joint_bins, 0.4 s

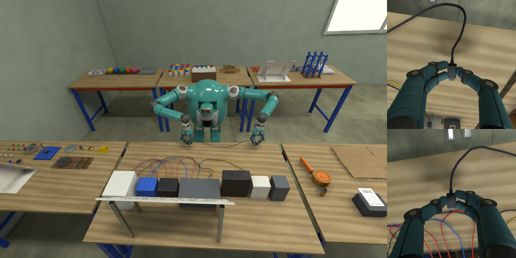R joints 89 60 -73 110 91 -85 -17, 440 -159 943, 1 1 -100, 9 100 1, 11, tips 0 -15 143, 12 14 146, -12 13 146. L joints 62 88 -52 107 92 -82 -51, 437 392 942, 7 -1 -100, -7 100 -1, 12, tips 0 16 145, 12 -14 146, -12 -13 146. Torso joints 473. Base. Camera 1531 0 1966, -78 -8 -63, -6 100 -4

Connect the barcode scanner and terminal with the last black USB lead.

127 128 129 130 128 129 115 1 128 128 128 128 128 128 128 128 128 129 126 129 132 128 127 119 1 128 128 128 128 128 128 128 128 128 128 128 128 128
